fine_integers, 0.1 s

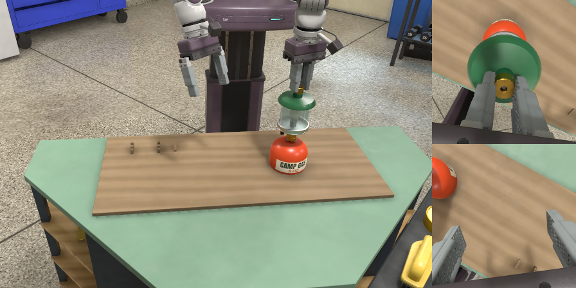R 486 -181 278, 29 23 -93, 62 -78 0, 94. L 482 56 270, 0 1 -100, 31 -95 -1, 22. Base. Camera 1385 -281 711, -82 11 -56, 12 99 3
48582,-18090,27815,-28051,-9822,-5416,9400,48170,5624,27009,-30956,-4929,47,2241,0,0,0

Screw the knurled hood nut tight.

48590,-18093,27809,-28046,-9820,-5418,9400,48111,5545,26823,-31328,726,39,40,-10,6,-1
